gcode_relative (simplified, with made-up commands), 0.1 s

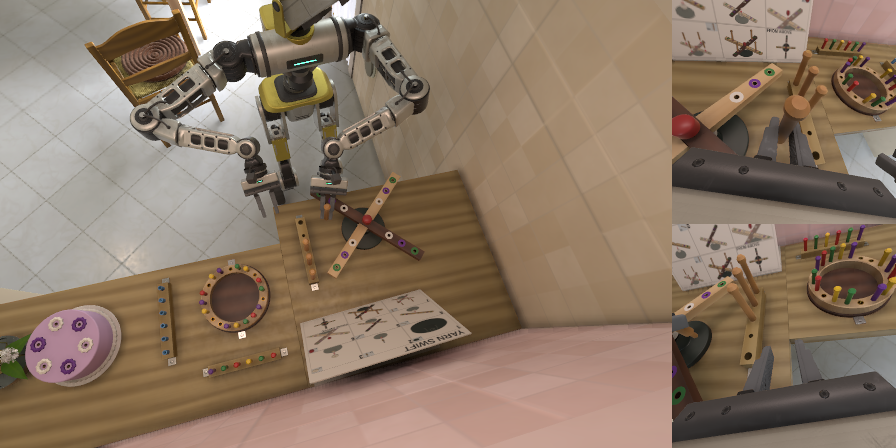R 482 -239 113, 78 2 -62, 3 -100 1, 31. L 557 -73 135, 72 -31 -62, -39 -92 0, 15. Base. Camera 895 -214 1094, -29 16 -94, 32 94 6

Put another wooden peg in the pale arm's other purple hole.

T1 G91 G1 X14.5 Y10.2 Z-2.6 A0.2 B-0.6 C0.5 S31.1
T2 G91 G1 X-4.3 Y22.8 Z2.7 A-0.1 B0.0 C3.9 S0.0
